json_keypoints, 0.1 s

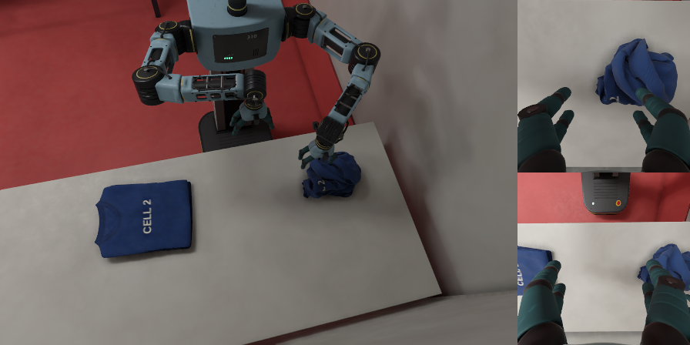R 411 -22 314, 0 0 -100, 0 100 0, 112, tips 19 -66 131, 19 66 131, -19 66 131, -19 -66 131. L 537 192 206, 0 0 -100, 0 100 0, 87, tips 19 51 131, 19 -52 131, -19 -52 131, -19 52 131. Base. Camera 989 -185 1362, -36 13 -93, 22 97 5
{"right": {"points": [411.4, -21.4, 434.3, 411.2, -87.4, 314.4, 411.3, 44.3, 314.2], "thumb": [18.6, -65.9, 131.1], "index": [18.6, 65.7, 131.2], "middle": [-18.6, 65.7, 131.2], "ring": [-18.6, -65.7, 131.2]}, "left": {"points": [537.2, 191.5, 326.5, 536.7, 245.4, 206.6, 536.5, 138.2, 206.4], "thumb": [18.6, 51.1, 131.4], "index": [18.6, -52.4, 131.4], "middle": [-18.6, -52.4, 131.4], "ring": [-18.6, 52.3, 131.4]}, "base": [0.0, 0.0, 0.000]}

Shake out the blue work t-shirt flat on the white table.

{"right": {"points": [411.2, -21.3, 434.3, 410.9, -87.3, 314.4, 411.0, 44.4, 314.3], "thumb": [18.6, -65.8, 131.2]}, "left": {"points": [545.6, 183.2, 302.7, 545.5, 227.0, 182.8, 545.4, 140.0, 182.6], "thumb": [18.6, 39.9, 131.4], "index": [18.6, -41.2, 131.4], "middle": [-18.6, -41.2, 131.4], "ring": [-18.6, 41.1, 131.4]}, "base": [0.0, 0.1, 0.000]}
